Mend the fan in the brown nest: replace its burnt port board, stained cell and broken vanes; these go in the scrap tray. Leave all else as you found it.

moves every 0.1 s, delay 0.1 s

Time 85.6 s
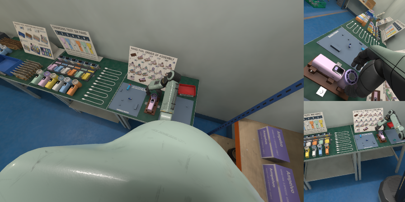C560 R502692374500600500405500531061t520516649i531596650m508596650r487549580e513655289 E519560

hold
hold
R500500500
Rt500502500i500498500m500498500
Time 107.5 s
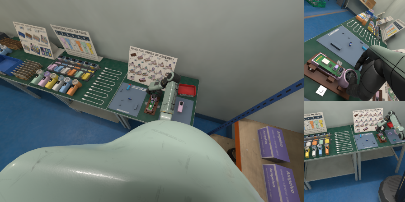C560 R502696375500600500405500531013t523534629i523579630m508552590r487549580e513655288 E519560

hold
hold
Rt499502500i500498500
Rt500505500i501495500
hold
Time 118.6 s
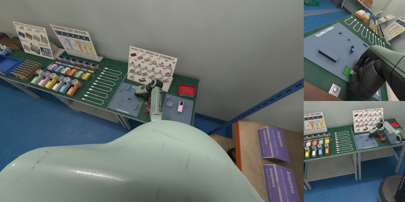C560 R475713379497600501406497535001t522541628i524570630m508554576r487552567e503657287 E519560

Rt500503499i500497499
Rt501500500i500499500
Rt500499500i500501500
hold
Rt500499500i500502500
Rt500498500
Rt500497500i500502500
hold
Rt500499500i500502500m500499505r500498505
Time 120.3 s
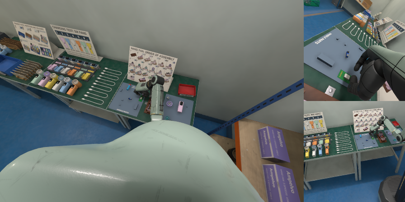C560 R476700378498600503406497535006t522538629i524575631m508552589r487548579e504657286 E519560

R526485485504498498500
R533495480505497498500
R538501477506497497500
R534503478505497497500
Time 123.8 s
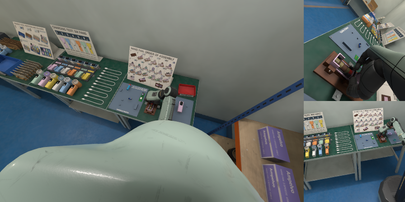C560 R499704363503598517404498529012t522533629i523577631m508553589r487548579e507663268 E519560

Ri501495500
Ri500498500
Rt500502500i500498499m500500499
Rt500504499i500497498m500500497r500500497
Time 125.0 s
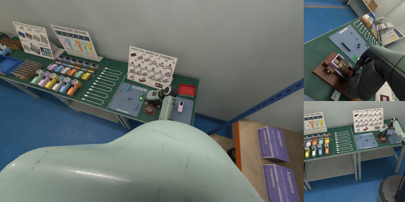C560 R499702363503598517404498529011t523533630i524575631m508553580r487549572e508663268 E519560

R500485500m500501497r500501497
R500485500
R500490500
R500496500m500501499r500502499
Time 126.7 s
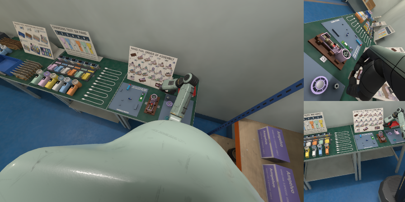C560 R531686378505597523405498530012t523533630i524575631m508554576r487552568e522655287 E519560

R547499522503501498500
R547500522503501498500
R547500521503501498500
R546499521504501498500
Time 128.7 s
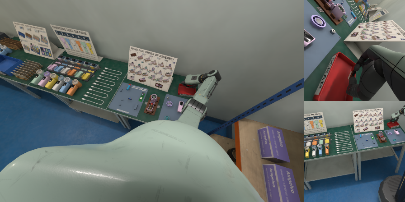C560 R577697400511596527409499541012t523533630i524575631m508554576r487552568e550627309 E519560

R502510502495509502500
R501514501497506501500
R501516500499503500500
R501517500500501500500
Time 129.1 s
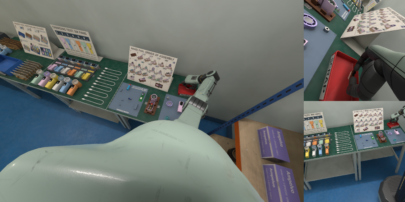C560 R578702400511598518416500554012t523533630i523575631m508554576r487552568e550625311 E519560

R500515500
R500511500
R500506501
hold
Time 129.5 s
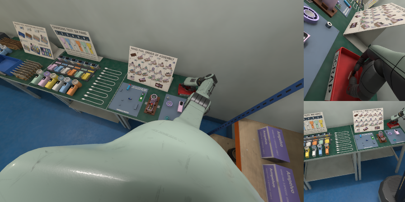C560 R578708400511598518416499555012t523533630i523575631m508554576r487552568e553620313 E519560

hold
R500500499
hold
Rt499504498i501494498
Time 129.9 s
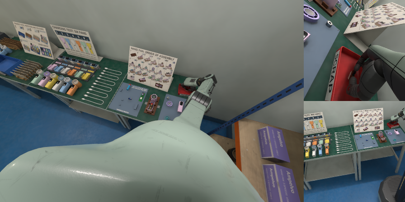C560 R578709401511598518416500555012t523533630i523575631m508554576r487552568e553619314 E519560

Rt500502498i501497499
Rt500499500i500501500
hold
Rt500498500
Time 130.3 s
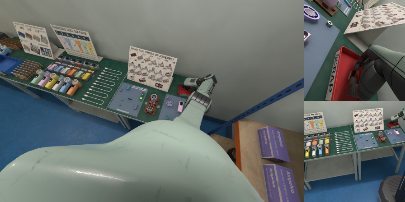C560 R578709400511598518416500555012t522534629i524575632m508554576r487552568e553619314 E519560

Rt500498500i499504500m500499503r500499502
Rt500495500i499507499m500498508r500498506
Rt500497499m500498509r500499506
Rt500499499i500503499m500499509r500499507
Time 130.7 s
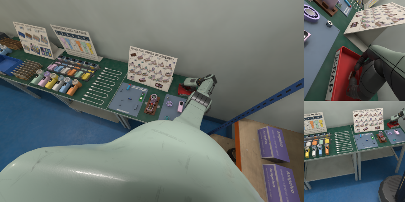C560 R578709400511598518416500555016t522531629i523579631m508553579r487551570e553619314 E519560

Rt500502500r500499506
R500499500t500502500m500501504r500498505
R500494500
R500488500
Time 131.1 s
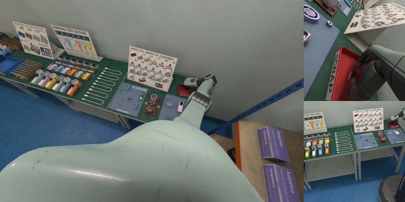C560 R578708401511598518416500555018t522530629i523582630m508552588r487549578e553619314 E519560

R500481500
R499476500
R494480499
R487487498499499500500
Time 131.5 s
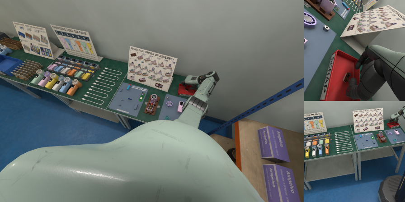C560 R578700401511598518416500555018t522530629i523582630m508553589r487548579e550626310 E519560

R476494496499498500500
R466497494500497501500
R457498493500495501500
R452497492499495501500
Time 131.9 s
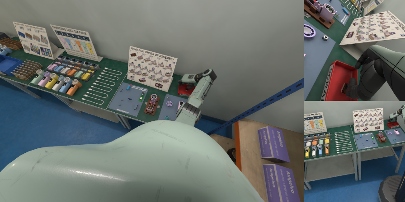C560 R568696399511598518415500553018t522530629i523582630m508553589r487548579e543635305 E519560

R449498491499495501500
R449498492500495501500
R450498492499495501500
R450499491499495501500
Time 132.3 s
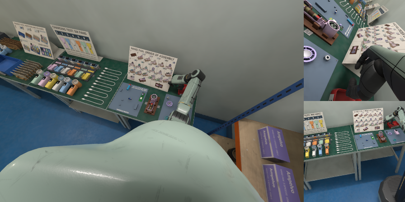C560 R546695395509598519411500546018t522530629i523582630m508553589r487548579e531645299 E519560

R450499492500495501500
R449499492499495501500
R450499492499495501500
R450500492500495501500
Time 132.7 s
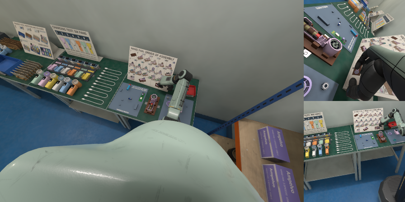C560 R523694391507598518408500539018t522531629i523582630m508553589r487548579e520651294 E519560

R450500491500495501500
R451499491499495502500
R451499492499495502500
R450500492500495501500
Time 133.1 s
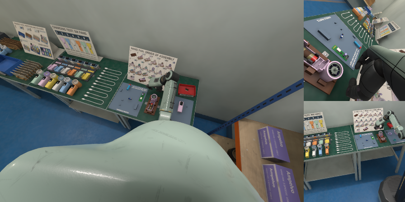C560 R501694388505598518405499532018t522531629i523582630m508553589r487548579e511655290 E519560

R450500492500495501500
R450499491499495501500
R451501491499495501500
R451502492500495501500
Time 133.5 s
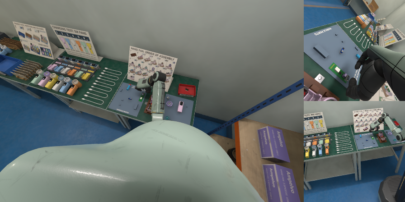C560 R478694384503598518403499525018t522531629i523582630m508553589r487548579e504656288 E519560

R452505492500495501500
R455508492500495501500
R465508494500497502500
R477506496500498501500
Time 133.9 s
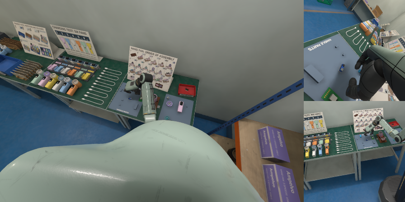C560 R457696380502598517402499517018t522531629i523582630m508553589r487548579e497657287 E519560

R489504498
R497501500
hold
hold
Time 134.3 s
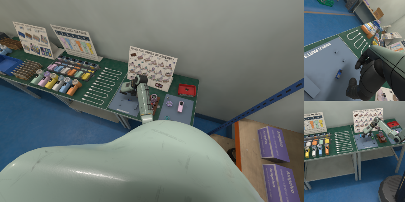C560 R450698379501599517401498516018t522531629i523582630m508553589r487548579e495657286 E519560

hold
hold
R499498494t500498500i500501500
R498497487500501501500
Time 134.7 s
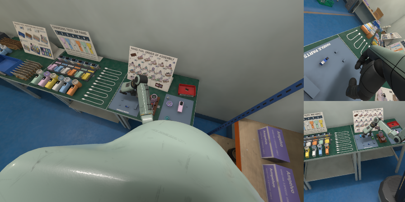C560 R450698379501598517401498516018t522531629i523582630m508553589r487548579e495657286 E519560

R496498480500502500500t500499500
R495500475500502500500
R496502478500502500500
R497503485
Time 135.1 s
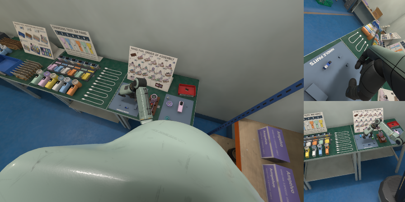C560 R448697371501598518402497518020t522529629i523583630m508553589r487548579e495660278 E519560

R498502493
hold
hold
R499499495
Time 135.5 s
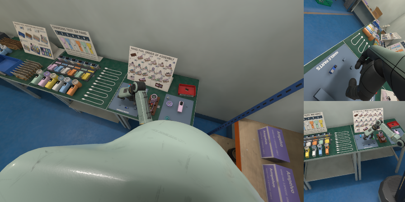C560 R448698367501598518402498519019t522529629i523583630m508553589r487548579e495661274 E519560

R498497490500501500500
R496498484
R495499480500501500500
R496501483
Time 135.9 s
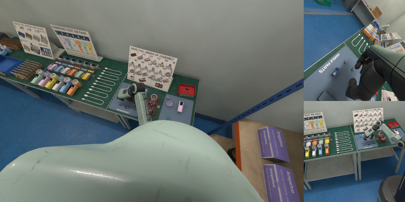C560 R447697363501598518402498520019t522529629i523583630m508553589r487548579e496662271 E519560

R497503488
R498502494
hold
hold
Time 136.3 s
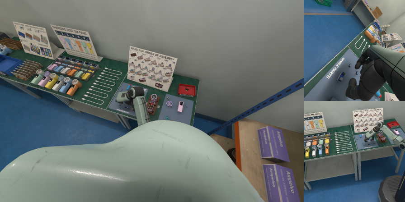C560 R445698357501598518402498521019t522529629i523583630m508553589r487548579e496664265 E519560

R500509498
R500518495500499500500
R500521493500498501500
R500521494
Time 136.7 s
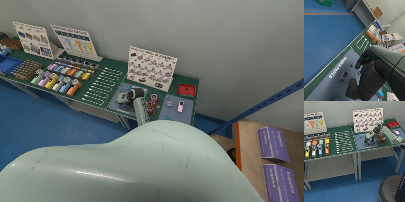C560 R445702356501598517402498520019t522529629i523583630m508553589r487548579e497664264 E519560

R500517497500499500500
R500510499
R500504500
hold
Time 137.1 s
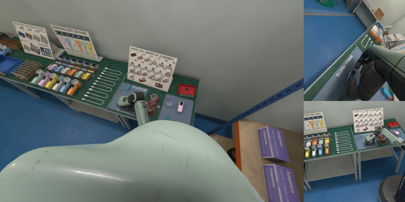C560 R445709354500598517402497518019t522529629i523583630m508553589r487548579e497664262 E519560

hold
Rt500502500i500498500
Rt500505500i500495500
hold
Ri501495500
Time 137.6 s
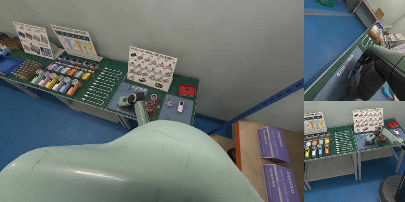C560 R445709354500598517402497518015t522532629i523580630m508553589r487548579e497664261 E519560

Rt500502500i501495500
Ri501495500
Rt500499499i500499499
Rt501502498i500497498m500499497r500500498
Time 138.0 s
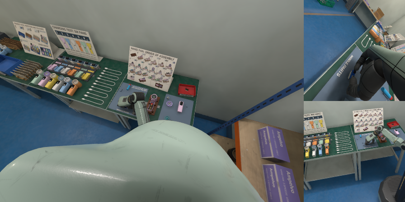C560 R445709354500598517402497518012t522533629i524576631m508553589r487548579e497664262 E519560

Rt501504497i500496497m500500496r500500496
R500498500t500501499i500499499
R500495500t500503499i501495499m500500496r500500496
R500493500t500503499m500500496r500500497
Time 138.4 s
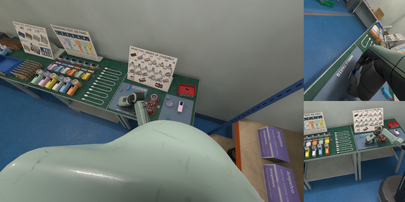C560 R445709354500598517402497518011t523534628i524576630m508553585r487548576e497664261 E519560

R500491500t500504499i501494498r500500497
R500486500t500506498i501493497m500500496r500501497
R500484500m500500496r500501497
R500489500r500501497
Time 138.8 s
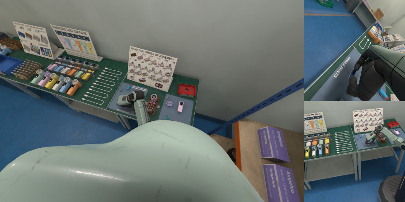C560 R445704354500598518402497518011t523534629i524576631m508553580r487549572e497664262 E519560

Rm500501497r500501497
hold
hold
R507498502498501500500m500500499r500502499
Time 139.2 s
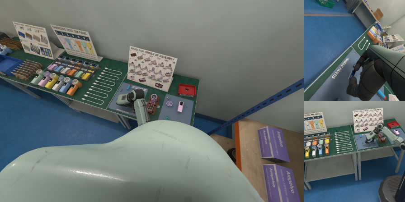C560 R445702354500598517402497518011t522534629i524576631m508554577r487550568e497664263 E519560

R517494504497501501500
R529490506495501502500
R539488508492502502500
R545488509491503502500
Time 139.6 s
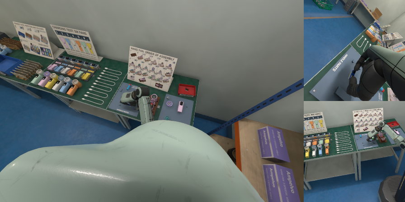C560 R455699356499599512402496520011t522534629i524576631m508554576r487552567e498664265 E519560

R548490510491503501500
R550492510491503501500
R550495510490502502500
R550499510490502502500
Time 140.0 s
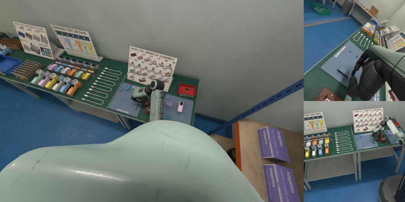C560 R476695360495600498403496525011t522534629i524576631m508554576r487552567e503662274 E519560

R548501509491503501500
R540502508492503501500
R530502506494502500500
R518506504497501500500
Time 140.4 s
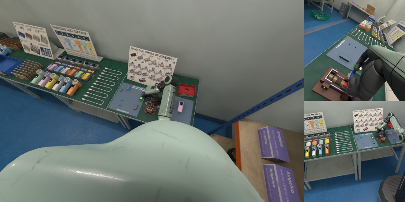C560 R495695363491599486404496529011t522534629i524576631m508554576r487552567e510658284 E519560

R509509502498500500500
R504507501499500499500
hold
R500501500
